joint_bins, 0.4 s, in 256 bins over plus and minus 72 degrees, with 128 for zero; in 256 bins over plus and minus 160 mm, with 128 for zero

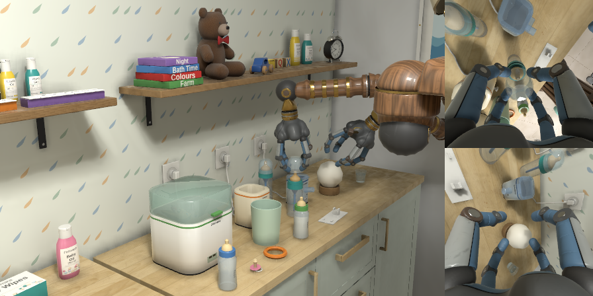R joints 65 65 -84 141 47 -84 105, 624 -173 1050, 62 25 -74, 67 -66 34, 77, tips 0 -48 178, 49 0 179, 0 49 179, -49 0 179. L joints -65 98 92 105 -94 -93 46, 640 54 1052, -5 -12 -99, -6 -99 13, 53, tips 0 36 178, 36 0 179, 0 -36 179, -36 0 178. Torso joints 317. Base. Camera -605 1354 1561, 77 -59 -24, -61 -79 -2

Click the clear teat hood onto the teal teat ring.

128 128 128 128 128 128 128 101 128 128 128 128 128 128 128 128 128 128 128 128 128 126 132 128 131 132 128 50 128 128 128 128 128 128 128 128 128 128 128 128 128 128 128 128
